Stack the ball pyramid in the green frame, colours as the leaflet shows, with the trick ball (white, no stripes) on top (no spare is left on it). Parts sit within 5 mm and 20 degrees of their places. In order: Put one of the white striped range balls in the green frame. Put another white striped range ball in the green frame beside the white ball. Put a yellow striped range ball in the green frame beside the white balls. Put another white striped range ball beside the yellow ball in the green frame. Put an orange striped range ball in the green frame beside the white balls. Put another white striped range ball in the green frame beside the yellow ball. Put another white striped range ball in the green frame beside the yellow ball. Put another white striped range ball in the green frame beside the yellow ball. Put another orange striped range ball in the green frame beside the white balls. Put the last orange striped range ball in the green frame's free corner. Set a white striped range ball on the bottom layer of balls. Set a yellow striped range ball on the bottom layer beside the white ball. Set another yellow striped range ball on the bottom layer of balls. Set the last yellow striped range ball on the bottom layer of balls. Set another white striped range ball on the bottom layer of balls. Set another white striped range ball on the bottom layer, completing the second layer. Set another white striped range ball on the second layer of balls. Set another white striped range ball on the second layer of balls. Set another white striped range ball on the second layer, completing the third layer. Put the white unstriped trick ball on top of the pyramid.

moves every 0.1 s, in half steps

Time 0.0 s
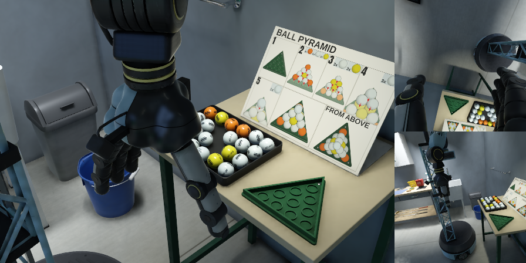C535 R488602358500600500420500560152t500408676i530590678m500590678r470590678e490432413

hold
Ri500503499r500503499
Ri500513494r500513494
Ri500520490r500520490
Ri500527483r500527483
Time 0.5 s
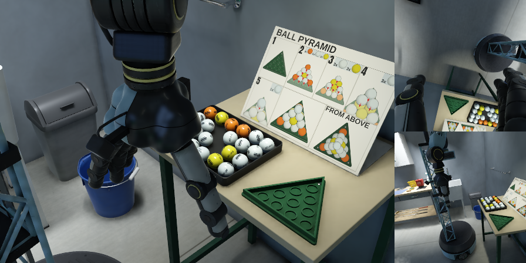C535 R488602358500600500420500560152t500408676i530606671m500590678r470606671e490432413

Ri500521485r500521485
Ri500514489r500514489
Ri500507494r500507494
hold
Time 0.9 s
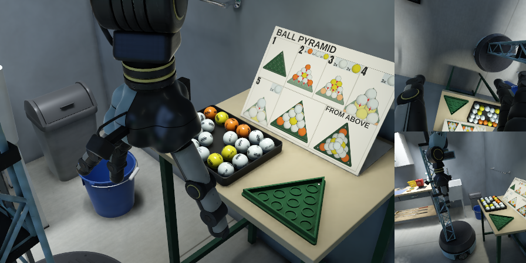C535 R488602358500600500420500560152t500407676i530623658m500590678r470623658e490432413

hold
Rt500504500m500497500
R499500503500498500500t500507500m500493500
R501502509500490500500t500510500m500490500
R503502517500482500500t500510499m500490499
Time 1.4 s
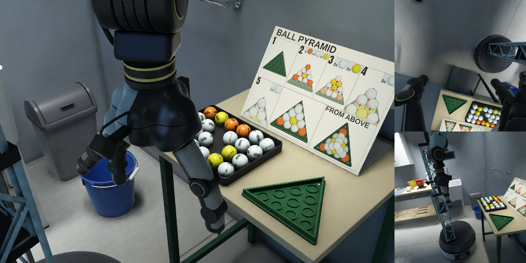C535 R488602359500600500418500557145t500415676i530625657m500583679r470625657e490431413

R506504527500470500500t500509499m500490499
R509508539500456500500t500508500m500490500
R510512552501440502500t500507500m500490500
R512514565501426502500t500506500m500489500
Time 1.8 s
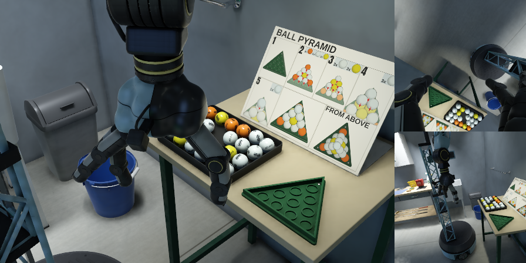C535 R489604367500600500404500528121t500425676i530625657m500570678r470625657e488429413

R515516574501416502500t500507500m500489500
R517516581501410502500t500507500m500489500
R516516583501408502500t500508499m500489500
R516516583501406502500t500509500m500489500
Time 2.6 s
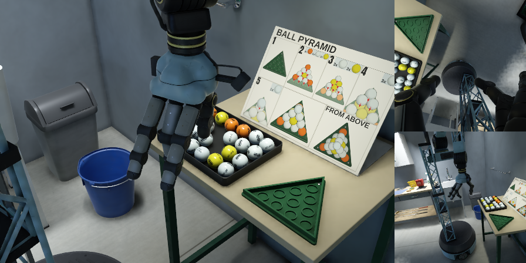C535 R496612401498600497454496411077t500442676i530625657m500543678r470625657e488428415

R516518583500408500500t500509500m500495500
R517518581500408500500t500510500m500495500
R516518583500408500500t500511500
R517518585499406498500t500511500
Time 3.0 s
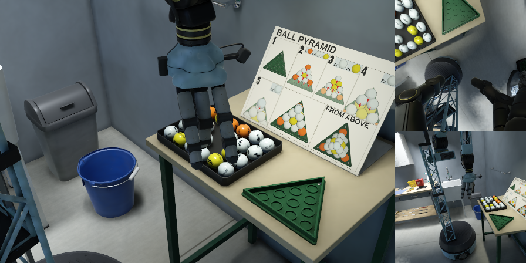C535 R500616419501600496523496403058t500453676i530625657m500535678r470625657e494431424

R515516582499406498500t500501500m500498500
R515516582499408498500t500503499i500497502m500494499r500497502
R515518582499408498500t500502500i500501500m500501500r500501500
R513518583499406498500t500505500m500502500
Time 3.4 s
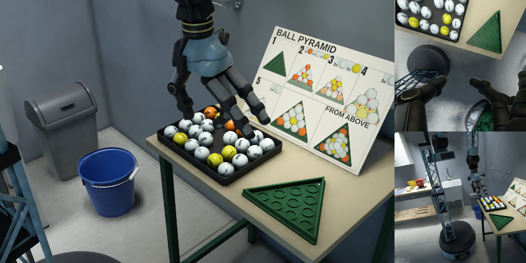C535 R504620439505600497586494449050t500459676i530624657m500532678r470624657e500435439

R515518582499406498500t500505500i500502499r500502499
R515518582500408500500t500501500m500499500
R517518581500408500500t500503499i500496503m500493499r500496503
R518516582501406497500t500501500i500499501m500499500r500499501
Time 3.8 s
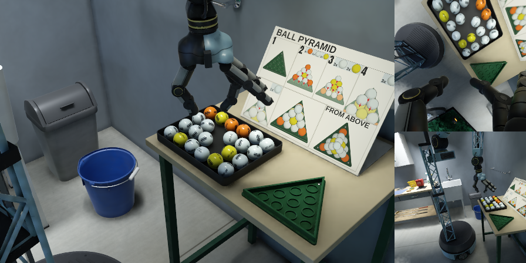C535 R507624456506600501598494517045t500462676i530623658m500530677r470623658e504439456

R518516582502406496500t500502500m500502500
R515518582502406499500
R516518579502408499500
R519518581502408499500
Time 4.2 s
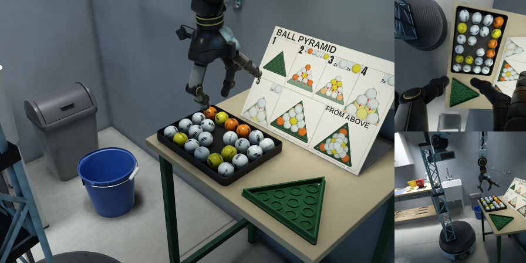C535 R510627472506600506570492571047t500463676i530625657m500533678r470625657e506442470

R518518582502406499500
R515518582502406499500
R516516579503410501500
R518516575503416501500
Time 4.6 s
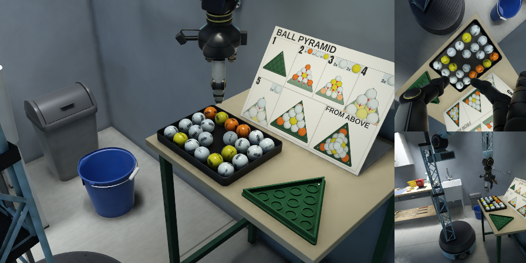C535 R514631492500600509500491600047t500464676i530625657m500534678r470625657e507447477

R516514563503426501500
R511512554503438501500
R509508543502452499500
R506506531502466499500
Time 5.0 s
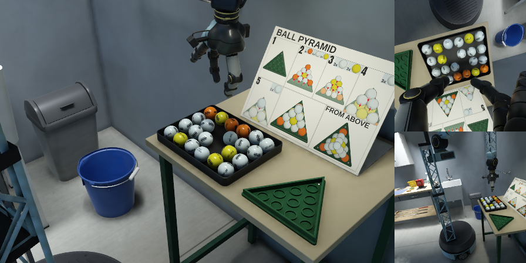C535 R516634501496600509460490591047t500464676i530625657m500534678r470625657e509451474

R504504519503480501500
R502502508503490501500
hold
R499500503500500500500
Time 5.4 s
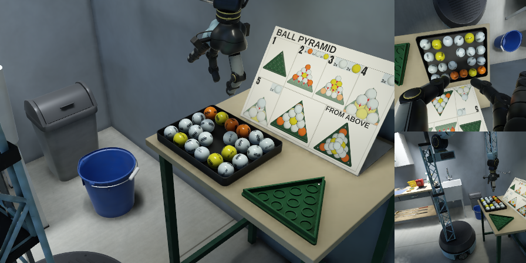C535 R516634504495599509451489587047t500464676i530625657m500534678r470625657e510453471

hold
hold
hold
R498504501502498499500
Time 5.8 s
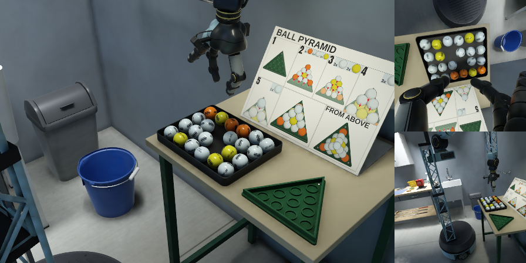C535 R516634504495599509451489587047t500464676i530625657m500534678r470625657e510453471

R494512506503492498500
R487530514508480498500
R485548522512466497500
R481564527515456498500
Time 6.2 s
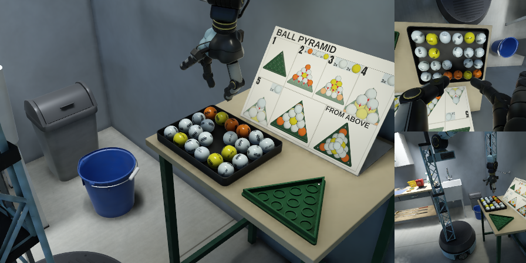C535 R514642508494599515436485575047t500464676i530625657m500534678r470625657e512459472

R479572531518452499500
R474570531519454501500
R479566531520456502500e521614384
R482560529518460503500e509622377
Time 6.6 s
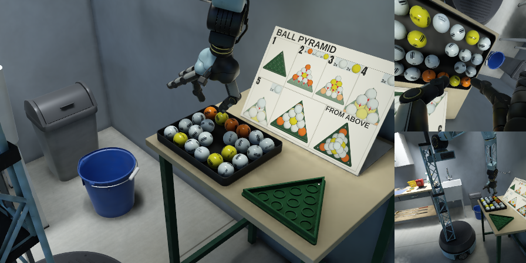C535 R509657515486596524415476546047t500464676i530625657m500534678r470625657e517481456

R483556526516462504500e499624383
R487544521514472504500
R494526513508484502500
R497512506504492500500
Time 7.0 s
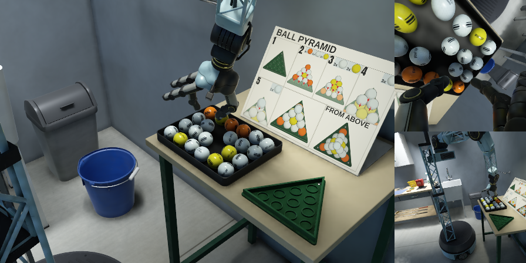C535 R506665518479594528409471529047t500464676i530625657m500534678r470625657e516502438

hold
hold
hold
hold
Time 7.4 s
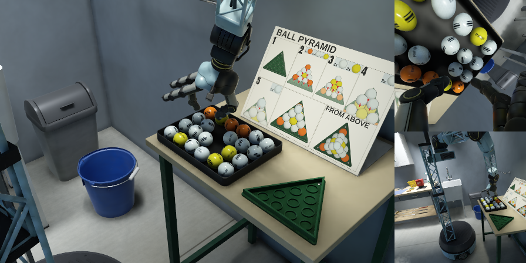C535 R506665519479594528408471527047t500464676i530625657m500534678r470625657e516502437

R499514498
R501528497
R501536497
R502538499
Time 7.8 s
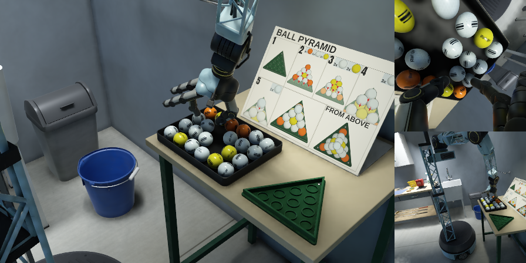C535 R506670518479594528408471527047t500464676i530625657m500534678r470625657e516507437

R497534499
R498528501t500501500m500499500
R500518500500500500500t500505500m500496500
R500512500
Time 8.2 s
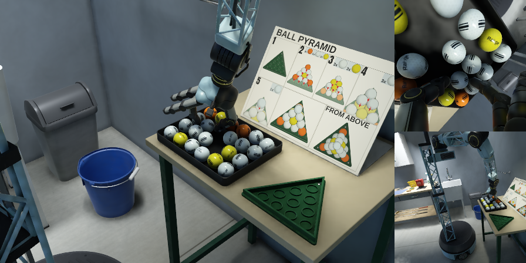C535 R506676518478593528408471527044t500465676i530625657m500533678r470625657e515513438

Rt500505500m500496500
Rt500505500m500500501
Rt500501500m500498500
R500500500t500503499i500498502m500492498r500498502
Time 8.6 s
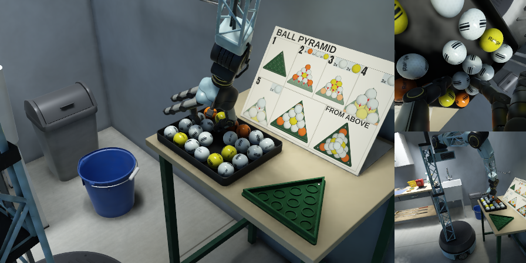C535 R506677518479593528408471527039t500469676i530625657m500532678r470625657e515514438

Rt500505498i500494505m500487496r500494506
R500494500t500506498i500491508r500491508
R502486496t500508498i500492507m500488497r500492506
R510468485497500499500i500492506r500492506
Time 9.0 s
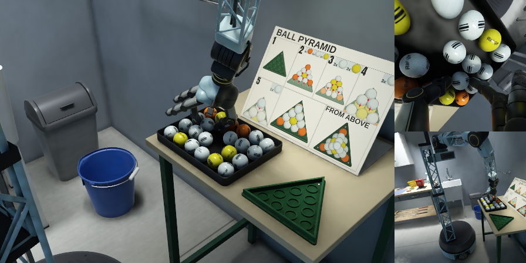C535 R507675518479594528408471528037t500469676i530616664m500529677r470615665e515512438

R518452471i500492506r500492506
R529440451495498499500r500492505e494446450
R539438431495498499500r500493505e489448437
R544452421494498497500e486452436
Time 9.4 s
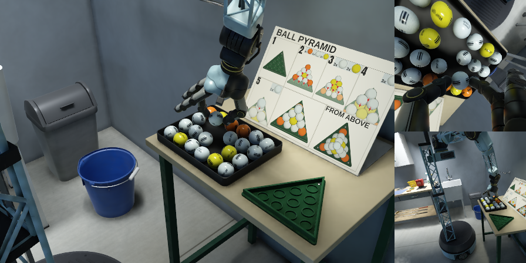C535 R514662506480595524408474528037t500469676i530609670m500529678r470607671e515501429

R543472419492498498500i500499500r500496502
R544488421492498498500r500501499
R549496421492498498500
R548500419492498498500i500495503r500498501
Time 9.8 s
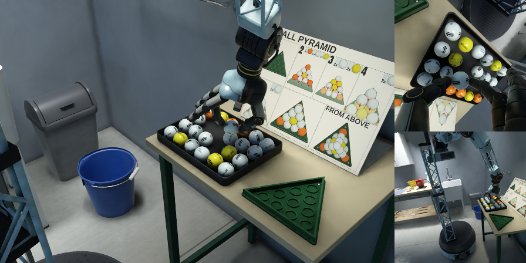C535 R524660489482597519407477527037t500469676i530607670m500529678r470606671e511496418

R546500420492500498500i500493504
R546500420491500496500e487498466
R546500420491498496500r500497501
R546500420492498498500i500497501
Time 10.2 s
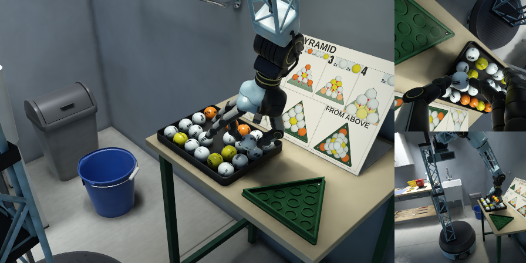C535 R534660471484598513406481528037t500469676i530601674m500529678r470601674e508496410

R548500419492500498500r500497501
R546504420491500496500i500497501r500496502
R545508423491498496500i500496501r500495502
R542514429491498496500
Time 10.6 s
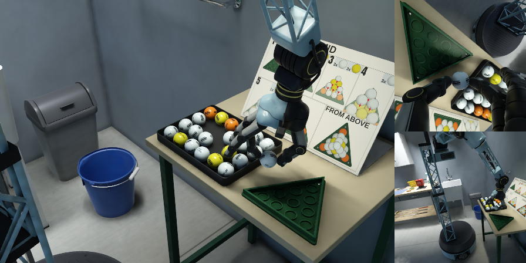C535 R544661454485599507405484528037t500469676i530595676m500529678r470596676e506497405

R535516440e492522486
R524512461495500499500e494516490
R510508478
hold
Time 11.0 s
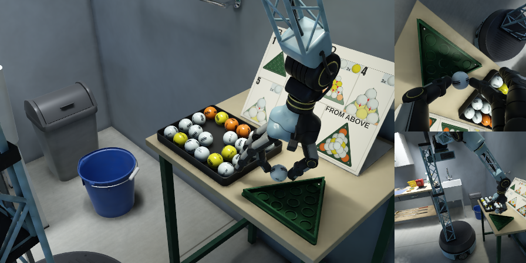C535 R548664447486599505405485528037t500469676i530594676m500529678r470595676e505501403

hold
R500500500499500498500
hold
hold
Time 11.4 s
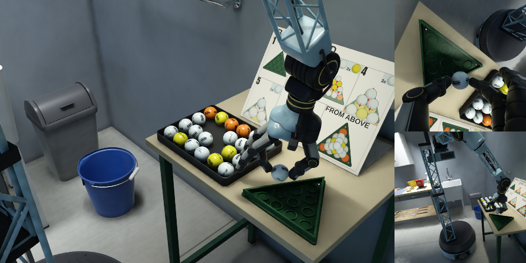C535 R548664447487599504405486529037t500469676i530594676m500529678r470595676e505500403

R504512495
R508526493
R506536494
R500538500
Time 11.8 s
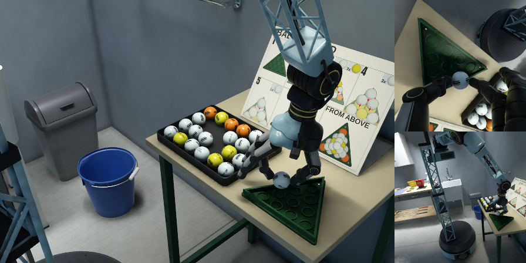C535 R550669446486599504405486529037t500469676i530594676m500529678r470595676e505505404

R498534504
R498528504t500506499m500491498
R499518503t500502500m500497500
R501510502t500499500m500501500
